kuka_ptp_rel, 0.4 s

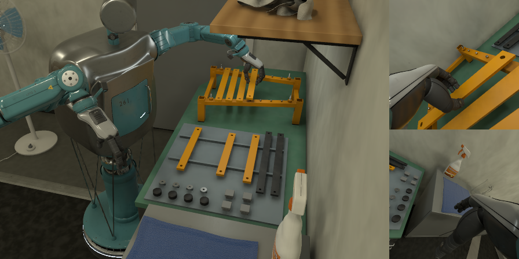R joints 151 85 -110 139 81 -90 63, 401 -340 263, 0 0 -100, 98 -21 0, 96, tips 15 -12 123, 21 106 124, 4 106 125. L joints 133 105 -117 120 61 -70 42, 424 514 139, 0 0 -100, -92 -39 0, 23, tips 15 -27 124, 24 -65 125, 7 -65 125. Torso joints 238. Base. Camera 1017 -815 852, -47 68 -57, 82 57 -1

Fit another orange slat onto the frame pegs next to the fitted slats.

L: PTP_REL {A1 -0.06, A2 0.62, A3 -0.16, A4 -0.30, A5 0.56, A6 1.23, A7 -0.81}
L: GRIP(8.9)
